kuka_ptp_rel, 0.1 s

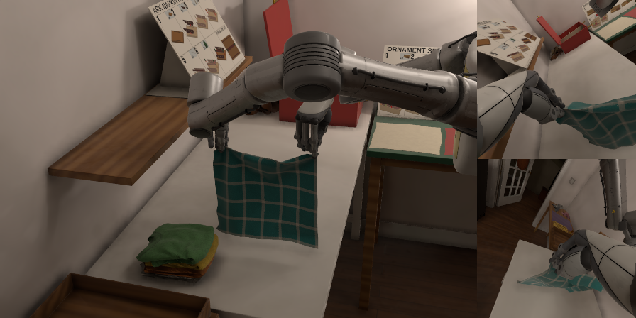R joints 66 18 -53 125 57 -80 31, 454 170 294, 2 10 -99, 24 96 10, 0, tips 21 61 127, 27 65 137, 6 49 130, -11 53 131. L joints 105 62 -127 83 -4 38 95, 699 196 283, 3 -10 -99, -36 93 -10, 0, tips 17 -41 135, 25 -54 136, 7 -51 136, -11 -51 132. Torso joints 738. Base. Camera 125 1362 888, 37 -82 -45, -92 -39 -4

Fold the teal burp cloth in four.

L: GRIP(0.4)
